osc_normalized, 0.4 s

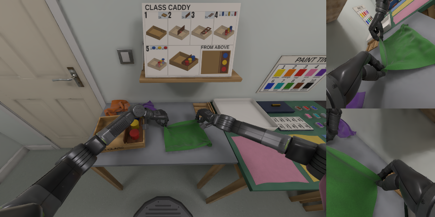R 573 -227 42, 29 12 -95, 91 28 31, 0, tips 15 38 125, 24 48 125, 7 49 126, -10 43 56, -22 42 51. L 541 -10 35, 9 -24 -97, -30 92 -26, 0, tips 15 -40 126, 24 -50 126, 7 -48 126, -10 -43 56, -22 -42 51. Base. Head 0 42. Camera 94 -1 612, 72 0 -70, 0 -100 0

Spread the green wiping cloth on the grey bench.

[0.122, -0.013, -0.074, -0.023, -0.037, 0.002, 1.00, 0.000, 0.000, 0.000, 0.000, 0.000, 0.000, 0.000, 0.000, 0.000, 0.000, 0.000, 0.000, 0.000, 0.000, 0.000, 0.104, -0.012, -0.039, 0.002, -0.010, 0.026, 1.00, 0.000, 0.000, 0.000, 0.000, 0.000, 0.000, 0.000, 0.000, 0.000, 0.000, 0.000, 0.000, 0.000, 0.000, 0.000, 0.000, 0.000, 0.000, 0.000, 0.000]
